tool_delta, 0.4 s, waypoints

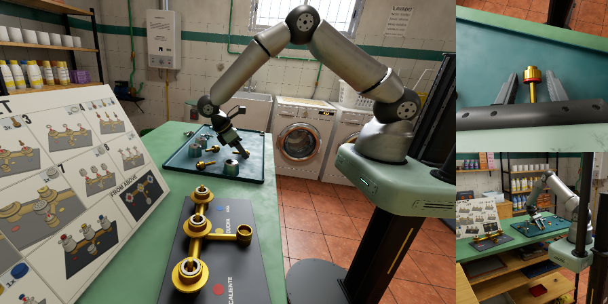R 87 318 754, 63 77 13, 20 0 -98, 45. Base. Camera 1210, 3 39 92, 100 -8 0

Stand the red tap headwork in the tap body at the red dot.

R500500500500500500455 B500500500
